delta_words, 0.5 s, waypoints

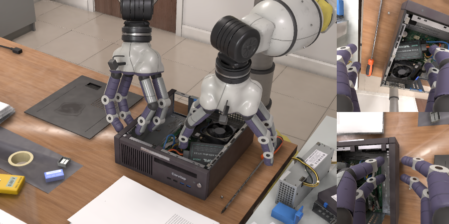R -76 847 1221, 0 92 -38, -84 21 51, 46, tips 29 -35 235, 29 36 235, -29 36 235, -29 -36 235. L 178 829 1116, 5 99 16, -96 0 28, 202, tips 29 116 235, 29 -115 234, -29 -116 235, -29 115 235. Camera 930, 1 55 84, 100 -2 0

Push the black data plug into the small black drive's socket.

R right 0 tipaway 0 close 18t500510500i500490500m500490500r500510500 L left 16 down 29 away 2 tipaway 0t500500500i500500500m500500500r500500500
